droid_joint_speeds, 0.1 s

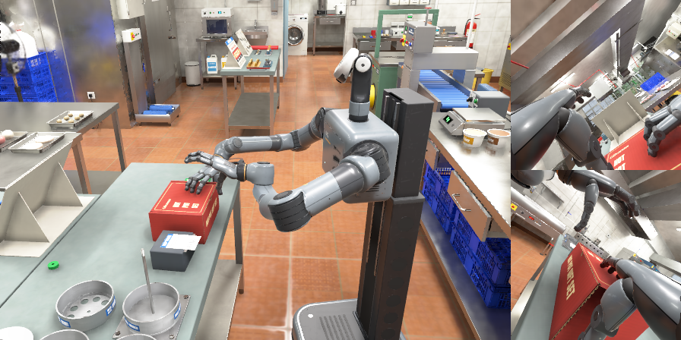R joints 10 55 -13 113 91 -45 -36, 570 -189 78, 26 39 -88, 51 72 47, 96, tips 17 -36 108, 32 129 107, 6 131 108, -20 130 104. L joints 72 44 -90 118 -23 -77 108, 574 -65 219, 78 -19 -60, -58 15 -80, 96, tips 17 37 106, 32 -130 106, 6 -131 108, -20 -130 104. Torso joints 598. Base. Camera 527 1230 852, -10 -90 -43, -99 12 -2

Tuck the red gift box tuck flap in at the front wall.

[-0.01, -0.02, -0.02, -0.04, 0.01, 0.01, -0.05, 0.00, 0.000, 0.000, 0.000, 0.000, 0.002, -0.011, 0.000, -0.003, -0.011, 0.000, 0.000, 0.000, 0.01, -0.02, 0.01, -0.01, 0.02, 0.00, -0.01, 0.00, 0.000, 0.000, 0.000, 0.000, 0.000, 0.000, 0.000, 0.000, 0.000, 0.000, 0.000, 0.000, 0.000, 0.000, 0.000, 0.00]
